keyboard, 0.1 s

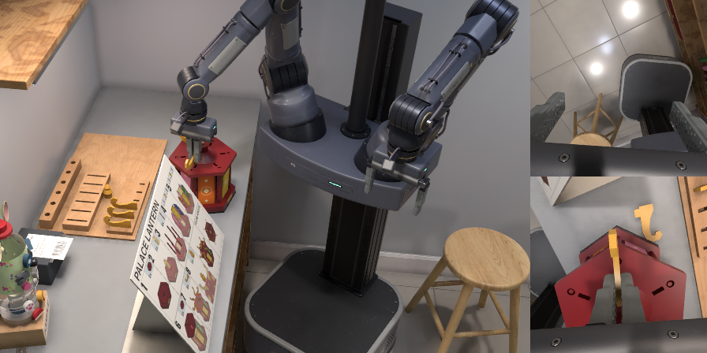R -134 1108 1483, 0 100 1, -95 0 32, 5. L 334 983 1188, 0 100 0, -82 0 58, 110. Base. Camera 1292, 3 62 79, 100 -5 0

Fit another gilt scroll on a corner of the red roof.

R> d1 f1 s1 x5
